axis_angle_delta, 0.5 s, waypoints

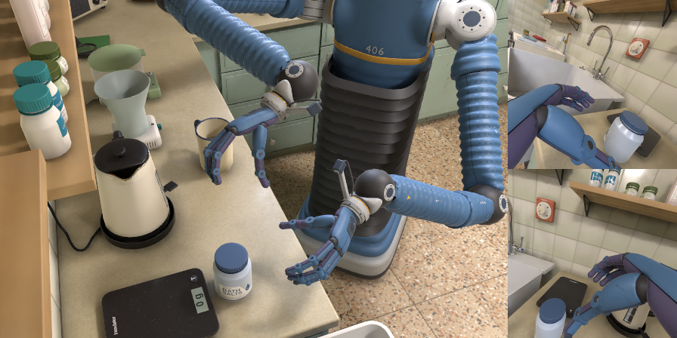R 899 -64 1054, 60 13 -79, 59 -73 33, 88, tips 15 -10 141, 23 93 142, 6 93 142, -10 93 138. L 920 49 922, 51 -79 -34, -85 -51 -10, 116, tips 15 26 139, 23 -110 142, 7 -110 142, -10 -110 137. Camera 1517 280 1724, -66 -34 -67, -44 90 -2

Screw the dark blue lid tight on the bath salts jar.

done
